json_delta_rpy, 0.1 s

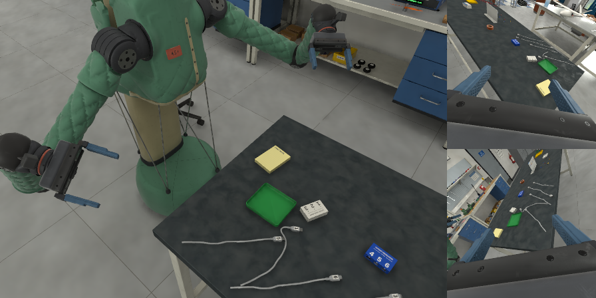R 527 -603 254, 81 51 -29, 39 -83 -40, 110. L 698 181 265, 62 -68 -39, -72 -69 5, 110. Camera 1034 -760 824, -46 52 -72, 75 66 0

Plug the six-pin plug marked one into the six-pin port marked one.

{"right": {"position": {"x": 0.0, "y": 0.0, "z": 11.3}}, "left": {"position": {"x": 0.2, "y": -0.1, "z": 11.0}}}
